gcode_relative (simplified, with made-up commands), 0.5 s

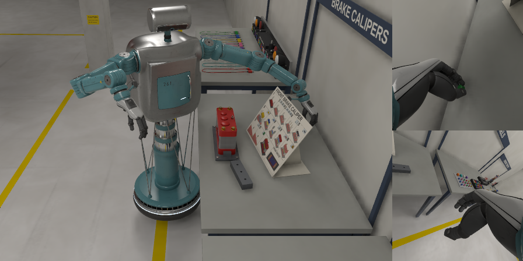R 578 -392 318, 0 0 -100, 98 17 0, 59, tips 15 10 125, 24 84 125, 6 84 125. L 545 631 34, 0 0 -100, -97 -24 0, 7, tips 16 -34 124, 24 -55 125, 7 -57 126. Base. Camera 1726 -807 1074, -73 43 -53, 51 86 1

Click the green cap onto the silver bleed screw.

T1 G91 G1 X0.0 Y0.0 Z0.0 A0.0 B0.0 C0.0 S58.7
T2 G91 G1 X-7.5 Y-39.0 Z104.7 A0.3 B-0.1 C-5.5 S0.0
T2 M100 (thumb) 0.6 -4.7 -1.1
T2 M100 (index) -0.3 1.0 -1.0
T2 M100 (middle) -0.2 2.9 -0.9
